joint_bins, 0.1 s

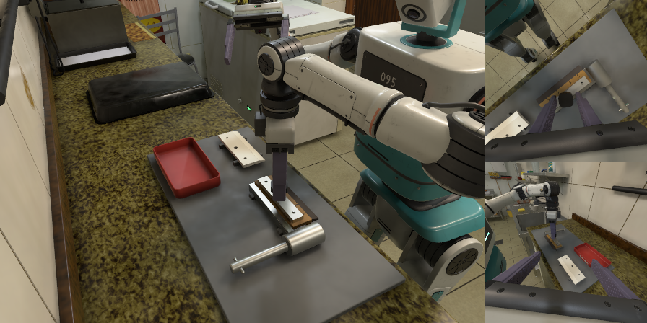R joints 26 64 26 123 -60 89 -8, 365 -244 224, 41 78 -48, 86 -50 -7, 128. L joints 108 26 -89 94 -73 98 -134, 443 86 78, 0 0 -100, 41 91 0, 48. Torso joints 380. Base. Camera 683 609 543, -25 -78 -58, -94 33 -5

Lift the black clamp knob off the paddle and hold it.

128 128 128 128 128 128 128 255 128 128 128 128 128 128 128 15 128 128 128 128
